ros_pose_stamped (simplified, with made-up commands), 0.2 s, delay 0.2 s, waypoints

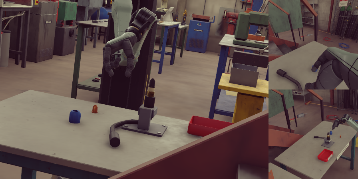R 704 307 181, 43 37 -82, 60 -80 -5, 24, tips 20 24 149, 20 83 150, 8 53 89, -14 48 80. Camera 2093 900 458, -91 -35 -21, -38 92 13
pose: {position: {x: 0.7036, y: 0.3073, z: 0.1812}, orientation: {x: -0.907, y: -0.297, z: -0.274, w: 0.116}}
gripper: {position: 0.0244}
thumb: {thumb_x: 0.0196, thumb_y: 0.0244, thumb_z: 0.1488}
index: {index_x: 0.0204, index_y: 0.0831, index_z: 0.1499}
middle: {middle_x: 0.0075, middle_y: 0.0527, middle_z: 0.0895}
ring: {ring_x: -0.0136, ring_y: 0.0481, ring_z: 0.0795}

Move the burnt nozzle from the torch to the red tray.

pose: {position: {x: 0.6593, y: 0.3762, z: 0.1899}, orientation: {x: -0.851, y: -0.308, z: -0.396, w: 0.156}}
gripper: {position: 0.0174}
thumb: {thumb_x: 0.0197, thumb_y: 0.0311, thumb_z: 0.1479}
index: {index_x: 0.0204, index_y: 0.0776, index_z: 0.1489}
middle: {middle_x: 0.0075, middle_y: 0.0527, middle_z: 0.0886}
ring: {ring_x: -0.0136, ring_y: 0.0491, ring_z: 0.0795}
